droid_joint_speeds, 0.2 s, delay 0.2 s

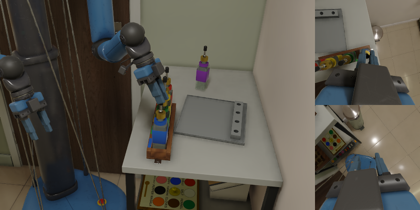R joints -21 -33 134 -1 -76 2, 309 -132 130, 40 14 -90, 32 -95 0, 45. L joints -7 -2 128 -16 -100 27, 477 225 228, 45 21 -87, 44 -90 1, 14. Torso joints 826. Base. Camera 1237 -327 807, -69 48 -54, 56 83 2

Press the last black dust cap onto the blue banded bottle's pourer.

[0.00, 0.00, 0.01, 0.00, 0.00, 0.00, 0.52, -0.01, 0.00, -0.02, -0.01, 0.00, 0.01, 0.94, -0.001, 0.000, 0.000, 0.00]
